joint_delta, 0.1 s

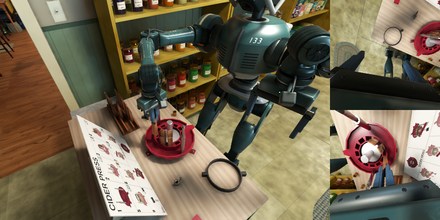R joints 93 21 -92 76 -87 90 144, 534 -88 949, 0 0 -100, 100 2 0, 6. L joints 113 59 -89 109 -71 106 -127, 400 269 1096, 0 0 -100, 0 -100 0, 110. Torso joints 370. Base. Camera 828 327 1438, -49 -57 -66, -74 67 -4

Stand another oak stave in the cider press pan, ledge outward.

R491482497490499493618494 B500500500
